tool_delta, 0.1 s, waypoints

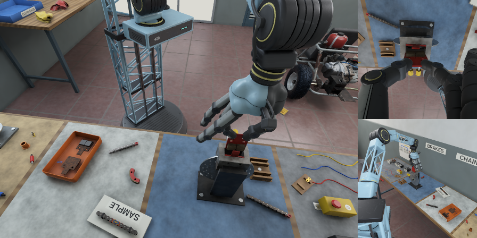R 177 381 301, 0 100 -2, -99 0 13, 14, tips 0 -21 175, 30 103 173, 0 16 178, -30 95 176. Camera 676, 3 74 68, 100 -3 0

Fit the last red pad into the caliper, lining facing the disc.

R500501506499501499487t500515494i500505496m500477490r500500500
